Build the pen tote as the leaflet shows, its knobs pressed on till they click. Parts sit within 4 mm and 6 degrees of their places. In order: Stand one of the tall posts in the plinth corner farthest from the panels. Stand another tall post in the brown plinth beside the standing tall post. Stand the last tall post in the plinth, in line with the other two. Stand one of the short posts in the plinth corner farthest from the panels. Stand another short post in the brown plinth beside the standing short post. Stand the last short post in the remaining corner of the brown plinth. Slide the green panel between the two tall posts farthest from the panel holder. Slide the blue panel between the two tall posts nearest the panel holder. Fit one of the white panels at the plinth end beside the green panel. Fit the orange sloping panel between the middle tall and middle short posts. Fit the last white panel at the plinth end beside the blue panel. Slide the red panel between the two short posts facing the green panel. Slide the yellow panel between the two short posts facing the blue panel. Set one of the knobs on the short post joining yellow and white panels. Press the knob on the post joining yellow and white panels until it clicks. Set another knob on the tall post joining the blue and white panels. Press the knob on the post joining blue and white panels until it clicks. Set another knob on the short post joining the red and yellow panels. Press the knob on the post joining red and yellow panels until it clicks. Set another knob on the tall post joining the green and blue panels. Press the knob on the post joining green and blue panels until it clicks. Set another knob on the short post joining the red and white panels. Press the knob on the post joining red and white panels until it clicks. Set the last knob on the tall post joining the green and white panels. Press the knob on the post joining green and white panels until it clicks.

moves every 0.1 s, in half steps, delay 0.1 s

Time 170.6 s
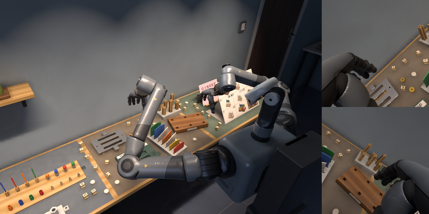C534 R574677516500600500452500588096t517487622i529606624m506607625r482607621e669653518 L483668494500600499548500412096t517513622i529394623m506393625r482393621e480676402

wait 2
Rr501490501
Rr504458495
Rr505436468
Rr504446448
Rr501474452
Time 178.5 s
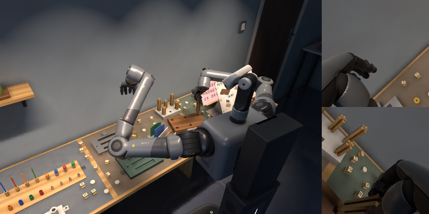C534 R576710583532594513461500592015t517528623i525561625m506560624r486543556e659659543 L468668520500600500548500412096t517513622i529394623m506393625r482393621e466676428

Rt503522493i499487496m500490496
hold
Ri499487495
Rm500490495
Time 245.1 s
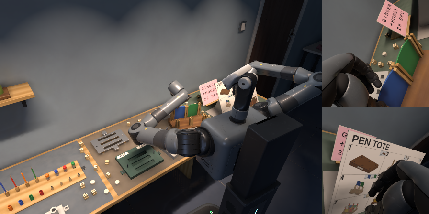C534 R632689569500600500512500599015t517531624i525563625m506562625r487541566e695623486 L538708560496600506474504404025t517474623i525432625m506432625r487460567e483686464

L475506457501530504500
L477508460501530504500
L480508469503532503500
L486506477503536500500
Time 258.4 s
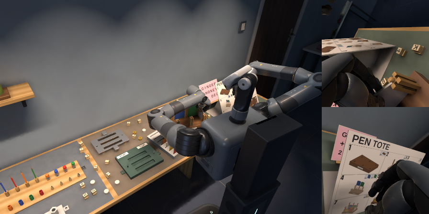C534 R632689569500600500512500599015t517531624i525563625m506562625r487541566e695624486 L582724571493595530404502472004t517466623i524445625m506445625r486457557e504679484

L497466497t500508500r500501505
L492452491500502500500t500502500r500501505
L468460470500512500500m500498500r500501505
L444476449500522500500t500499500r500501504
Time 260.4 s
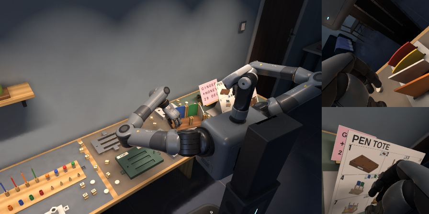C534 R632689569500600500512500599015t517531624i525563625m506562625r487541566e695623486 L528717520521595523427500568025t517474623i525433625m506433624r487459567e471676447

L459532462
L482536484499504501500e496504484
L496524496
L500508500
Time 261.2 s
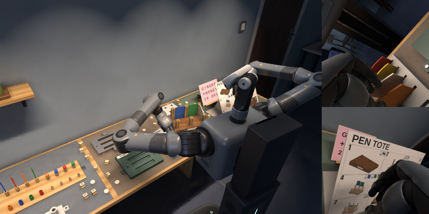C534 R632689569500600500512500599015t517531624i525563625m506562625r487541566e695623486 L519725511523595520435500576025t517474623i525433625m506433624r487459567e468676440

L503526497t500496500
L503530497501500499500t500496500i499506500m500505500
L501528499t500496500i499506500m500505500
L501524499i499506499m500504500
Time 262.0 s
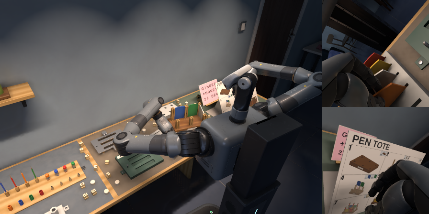C534 R632689569500600500512500599015t517531624i525563625m506562625r487541566e695623486 L520732511524595520435500576004t517466623i524446625m506445624r487459567e469680440

Lt501492497i500505497m500502498r500500499
Lt502483494i499510496m500506496r500500497
Lt503476489i499514493m500509493
Lt503477490i499513494r500500497
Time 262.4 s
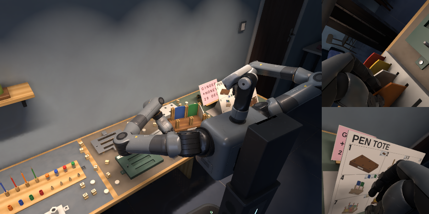C534 R632689569500600500512500599015t517531624i525563625m506562625r487541566e695623486 L520733511524595520435500576000t517463623i524447625m506447624r487459566e469680440

L500496500i499515494m500510495r500500497
L500484500r500500497
L500470500r500500497
L499460501r500500497
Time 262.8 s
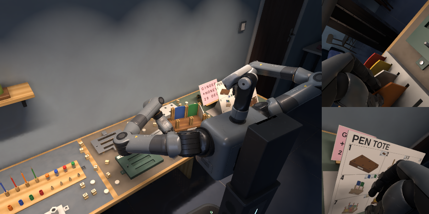C534 R632689569500600500512500599015t517531624i525563625m506562625r487541566e695623486 L520731511524595520435500576000t517462623i524447625m506448623r487459562e469680440

L500452503
L508442511500496500500r500499497
L520438523499490499500e500474520
L528438534499478499500
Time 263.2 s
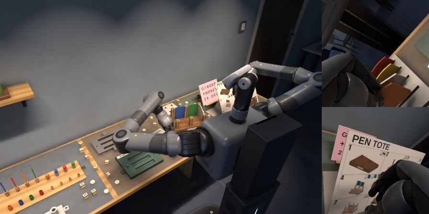C534 R632689569500600500512500599015t517531624i525563625m506562625r487541566e695623486 L521721512523595521434500575000t517462623i524448625m506448624r487459559e468676441

L534444543500466500500r500499499
L537450545500462500500
L538452547500462500500
L542450554500468500500
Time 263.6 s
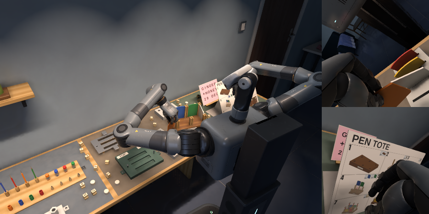C534 R632689569500600500512500599015t517531624i525563625m506562625r487541566e695623486 L527709521519595525419500559000t517462623i524448625m506448624r487458557e469672446

L546452558500476500500
L546464558500476500500
L539478551501472499500e514486531
L537484545503466500500e510486521
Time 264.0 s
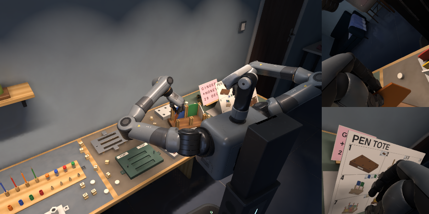C534 R632689569500600500512500599015t517531624i525563625m506562625r487541566e695623486 L536700533512595527409500541000t517462623i524448625m506448624r486458557e473669455

L534486543503464500500e511484523
L537488543501462499500
L535486544500462500500
L537488545500462500500
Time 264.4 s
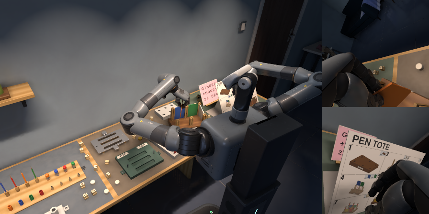C534 R632689569500600500512500599015t517531624i525563625m506562625r487541566e695623486 L544696543505595530401500516000t517462623i524448625m506448624r486458557e475666461

L537488545503462500500
L535486544503460500500
L535488544500462500500
L537496548500472500500
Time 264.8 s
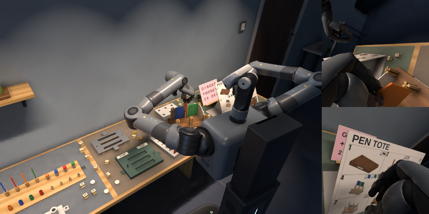C534 R632689569500600500512500599015t517531624i525563625m506562625r487541566e695623486 L551693553496595530401500487000t517462623i524448625m506448624r486458557e479662467

L537506548503482500500
L524520533503490500500
L508532511
L499524501
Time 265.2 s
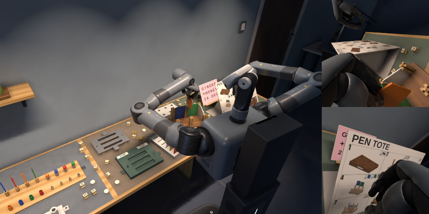C534 R632689570500600500512500599015t517531624i525563625m506562625r487541566e695623486 L558694562492595529404500472000t517462623i524448625m506448624r486458557e486662474

hold
hold
hold
hold
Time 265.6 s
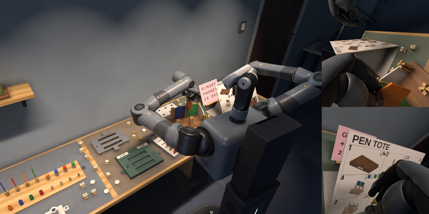C534 R632689569500600500512500599015t517531624i525563625m506562625r487541566e695623486 L558697562492595529404500472000t517462623i524448625m506448624r486458557e486663474

L499504499499500496500
L499510496499502490500
L499512496499502487500
L500512497
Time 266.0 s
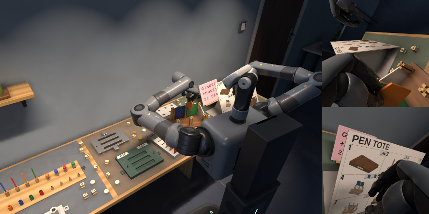C534 R632689569500600500512500599015t517531624i525563625m506562625r487541566e695623486 L558699562495596529404503472000t517462623i524448625m506448624r486458557e485665473

L500510500
L500510500e499498499
L500510500t503478491i499515493
L500510500
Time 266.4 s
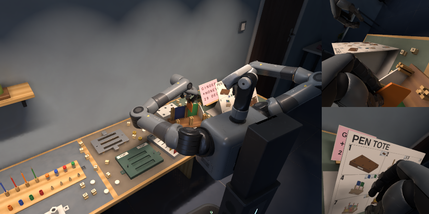C534 R632689569500600500512500599015t517531624i525563625m506562625r487541566e695623486 L558701561498596528404506473000t517462623i524448625m506448624r486458557e484666472

L500514500
L500512500
L500512500
L500510500
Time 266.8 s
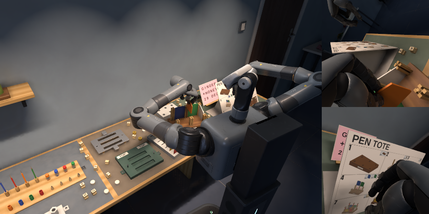C534 R632689569500600500512500599015t517531624i525563625m506562625r487541566e695623486 L558704562498596528404506473000t517463623i524448625m506448624r486458557e484667472

L500510500
L501512499
L501512499
L500512500
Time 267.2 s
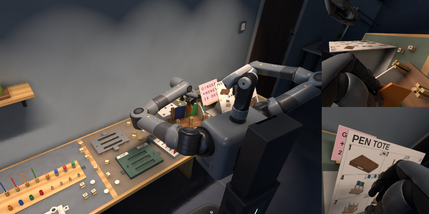C534 R632689569500600500512500599015t517531624i525563625m506562625r487541566e695623486 L559706562498596528404506473000t517463623i524448625m506448624r486458557e484669472

L500510500
L499510499
L499510499
L500512500
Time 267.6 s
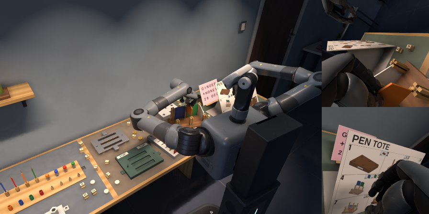C534 R632689569500600500512500599015t517531624i525563625m506562625r487541566e695623486 L559708562498596528404506473000t517463623i524448625m506448624r486458557e484670471

L500512500
L500512500
L500510500
hold
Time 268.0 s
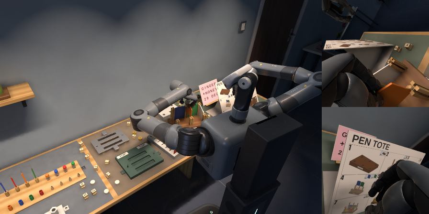C534 R632689569500600500512500599015t517531624i525563625m506562625r487541566e695623486 L558711562498596528404506473000t517463623i524448625m506448624r486458557e485671471

hold
hold
L500512500
L500528500
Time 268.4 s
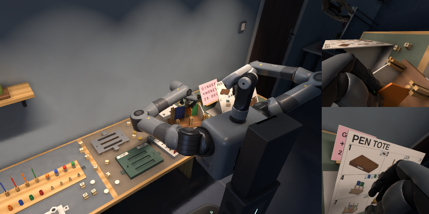C534 R632689569500600500512500599015t517531624i525563625m506562625r487541566e695623486 L559712562498596528404506473000t517463623i524448625m506448624r486458557e485671471

L500546500
L499552499
L500548497
L500532500
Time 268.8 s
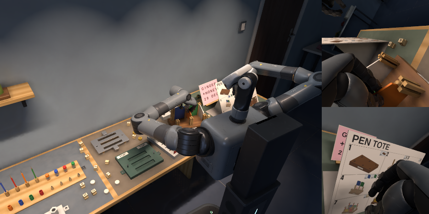C534 R632689569500600500512500599015t517531624i525563625m506562625r487541566e695623486 L558722561498596528404506473000t517463623i524448625m506448623r486458557e485675471

L500520500e500502500
L500514500
hold
hold
